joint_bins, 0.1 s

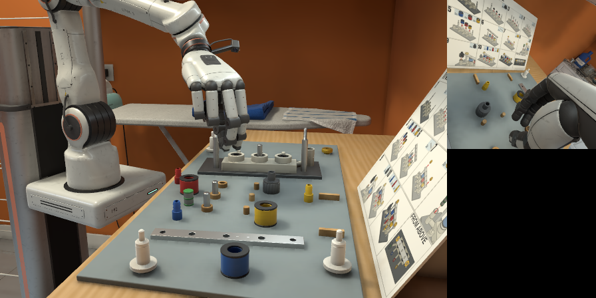R joints 0 -16 124 -51 47 47, 550 -75 118, 11 -7 -99, 81 -58 13, 17, tips 21 47 177, 34 85 178, 9 86 178, -14 57 94, -30 55 85. Torso joints 368. Base. Camera 957 -792 320, -48 84 -26, 87 50 -1

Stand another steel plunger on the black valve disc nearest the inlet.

137 129 127 136 123 119 32 128 128 128 128 128 128 128 128 128 128 128 128 128 128 128 128 128 128 128
